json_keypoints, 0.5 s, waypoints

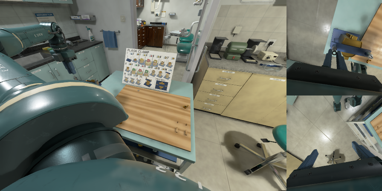R 384 -244 326, 0 0 -100, 0 100 0, 110. L 106 756 234, 0 0 -100, 59 -81 0, 15. Base. Head 50 40. Camera 83 65 514, 49 59 -65, 77 -64 0
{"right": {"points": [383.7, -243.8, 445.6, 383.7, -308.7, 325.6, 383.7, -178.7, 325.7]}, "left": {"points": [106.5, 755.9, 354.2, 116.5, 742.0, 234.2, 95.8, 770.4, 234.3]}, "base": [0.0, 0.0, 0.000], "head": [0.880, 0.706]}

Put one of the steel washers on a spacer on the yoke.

{"right": {"points": [383.7, -243.8, 445.6, 383.7, -308.8, 325.5, 383.7, -178.8, 325.6]}, "left": {"points": [105.4, 754.9, 347.7, 114.1, 742.8, 227.6, 95.8, 767.8, 227.8]}, "base": [0.1, -0.1, 0.000]}
